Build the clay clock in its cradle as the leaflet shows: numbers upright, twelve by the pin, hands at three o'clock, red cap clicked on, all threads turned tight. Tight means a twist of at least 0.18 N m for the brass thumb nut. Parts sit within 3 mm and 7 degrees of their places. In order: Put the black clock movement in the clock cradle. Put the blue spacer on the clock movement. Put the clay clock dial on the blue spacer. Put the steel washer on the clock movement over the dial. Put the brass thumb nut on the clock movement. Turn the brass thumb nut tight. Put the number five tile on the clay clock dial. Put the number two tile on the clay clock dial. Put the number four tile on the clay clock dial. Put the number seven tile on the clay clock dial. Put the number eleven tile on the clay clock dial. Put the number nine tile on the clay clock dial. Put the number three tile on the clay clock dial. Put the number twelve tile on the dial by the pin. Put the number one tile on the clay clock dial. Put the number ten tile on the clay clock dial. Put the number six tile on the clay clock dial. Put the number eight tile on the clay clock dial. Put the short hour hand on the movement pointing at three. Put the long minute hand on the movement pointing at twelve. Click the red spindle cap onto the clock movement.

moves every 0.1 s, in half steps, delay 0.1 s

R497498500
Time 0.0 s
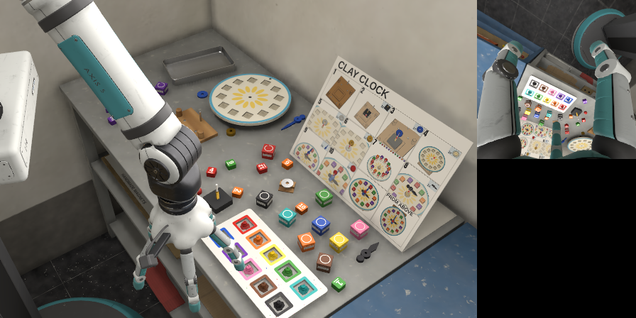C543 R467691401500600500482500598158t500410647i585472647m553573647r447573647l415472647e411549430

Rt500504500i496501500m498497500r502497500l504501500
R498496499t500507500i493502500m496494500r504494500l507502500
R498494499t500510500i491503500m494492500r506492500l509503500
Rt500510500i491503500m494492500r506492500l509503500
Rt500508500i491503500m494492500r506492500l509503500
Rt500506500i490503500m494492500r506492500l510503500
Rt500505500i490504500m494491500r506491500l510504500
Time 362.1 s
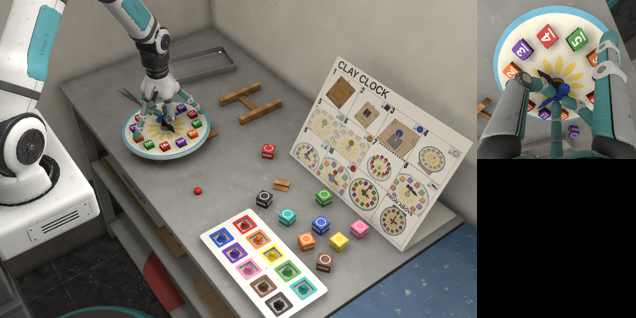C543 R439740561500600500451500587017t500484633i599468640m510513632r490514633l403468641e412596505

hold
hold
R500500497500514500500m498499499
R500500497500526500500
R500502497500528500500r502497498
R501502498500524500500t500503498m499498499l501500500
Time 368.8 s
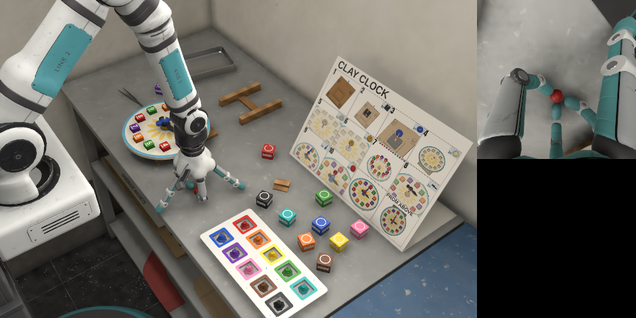C543 R462759506500600500467500594026t500479632i611464631m513517633r488517633l389464631e437600488

Rt500505500m497496499r503496499
Rt500504501m497496500r503496500
Rt500505500m497496500r503496500
Rt500501499m499499499r501499499
Rt500503496i495501504m498497496r502497496l501500500
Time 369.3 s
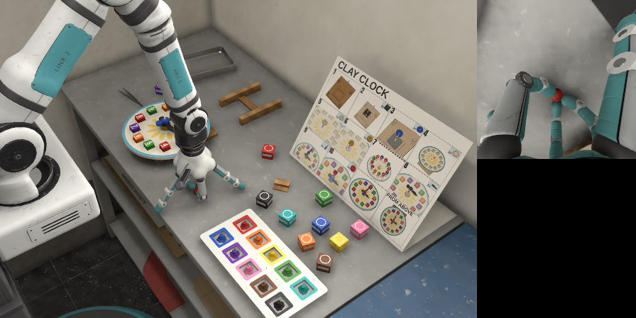C543 R462759506500600500467500594016t500484634i613464629m509513634r491513634l390464632e437599487

Ri494502505l503501503
Ri494502505l505502504
Ri494502505m498498498r502498498l504501503
Ri494502505l503501502
Ri494502504l505502503
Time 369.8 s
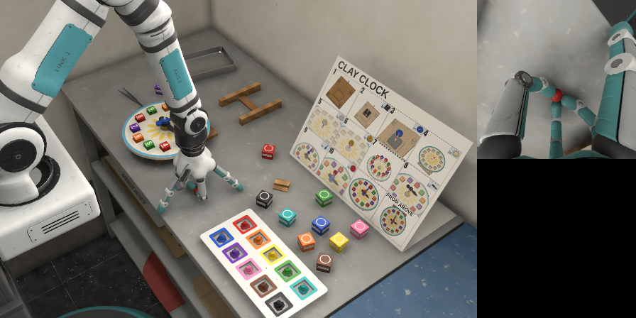C543 R462759506500600500467500594016t500484633i606466635m509513633r490513633l396466636e437600488

R501488498i494502504l505502503
R501466498i493502504l506502504
R498440499i493502504l506502504
R497416500
R491406518
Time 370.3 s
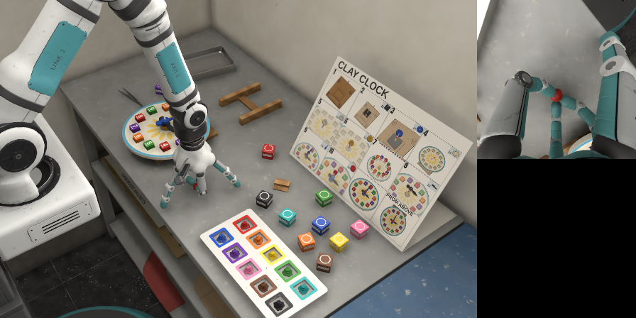C543 R462753506500600500467500594016t500484633i596469641m509513633r490513633l403469641e433595485

R479408549
R466432578
R457466599
R452490608
R450498611
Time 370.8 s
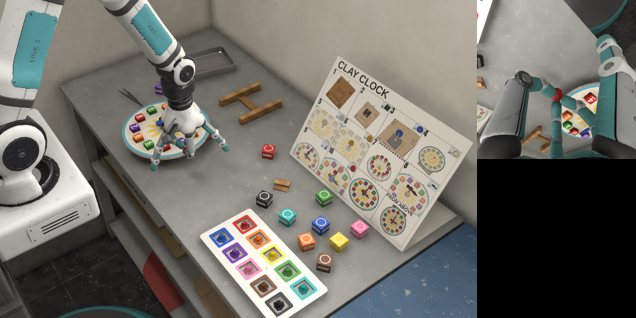C543 R456733522500600500467500594016t500484632i594470643m509513633r490513633l405469643e418585483

R454498606
R456498598
R461498587
R467498573
R474498558
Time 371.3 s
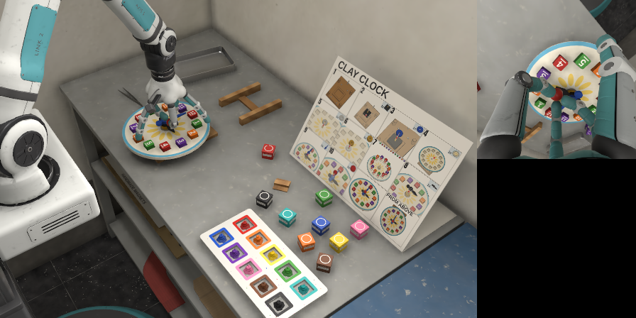C543 R443733550500600499467501594016t500484632i594470643m509513633r490513633l406469643e412590496

R479498545
R486498530
hold
R497498500
hold
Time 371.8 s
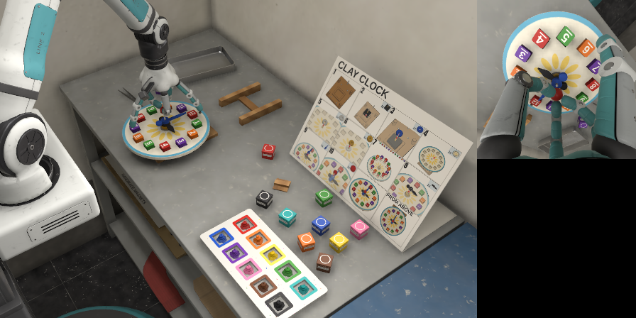C543 R439733561500600500467500595016t500484632i594470643m509513633r490513633l406469643e410593501

hold
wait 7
Rm499497498r502497498
hold
hold
R501512498
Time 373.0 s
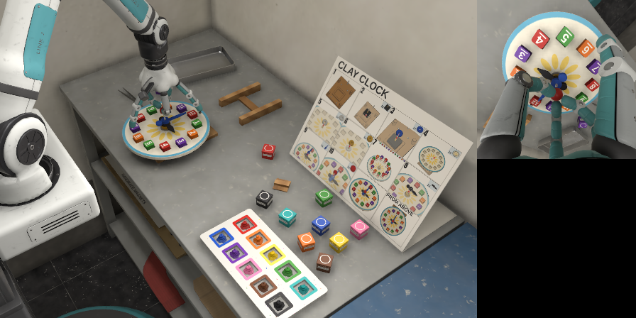C543 R439733561500600500467500594016t500484632i594470643m509513633r491513633l406469643e410593501

R501524498
R501524498
R501516498
R500510497501500498500
R498504499
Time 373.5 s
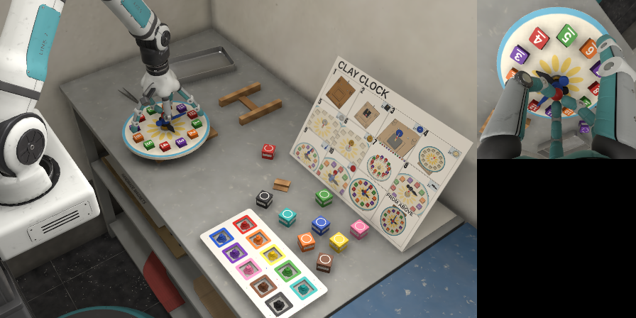C543 R439738561500600500467500594016t500484633i594470643m509513633r491513633l406469643e412595504

R498502499
R500504497
R500506497
R500504497
hold
